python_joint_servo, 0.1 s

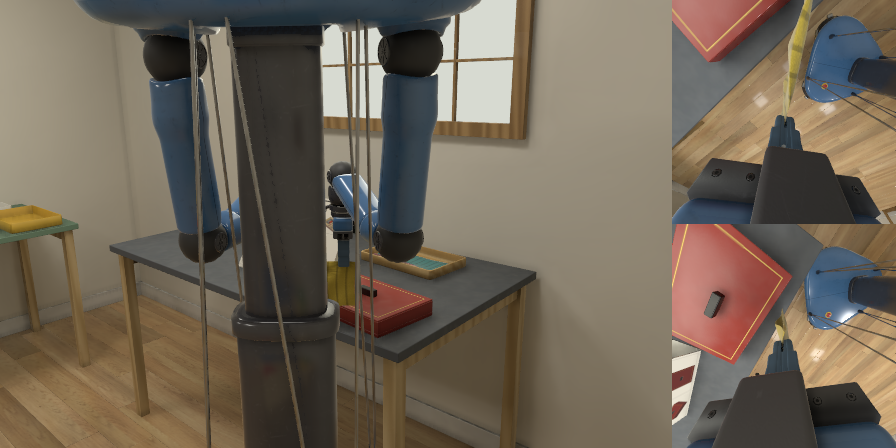R joints -23 0 111 0 -112 113, 400 -80 199, 0 0 -100, -100 0 0, 2. L joints -23 0 111 0 -111 -67, 400 80 199, 0 0 -100, -100 0 0, 2. Torso joints 838. Base. Camera -1001 -126 654, 97 4 -25, 4 -100 -2
right.servo_j([-0.401, 0.006, 1.944, 0.002, -1.949, 1.977])
right.gripper.move(0.002)
left.servo_j([-0.398, 0.003, 1.945, 0.001, -1.945, -1.176])
left.gripper.move(0.002)
torso.move(0.838)
base.move(0.000, 0.000, 0.000)

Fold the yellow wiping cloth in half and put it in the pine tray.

right.servo_j([-0.402, 0.007, 1.942, 0.002, -1.950, 1.977])
right.gripper.move(0.000)
left.servo_j([-0.396, 0.004, 1.944, 0.002, -1.945, -1.177])
left.gripper.move(0.001)
base.move(-0.017, -0.027, 0.015)
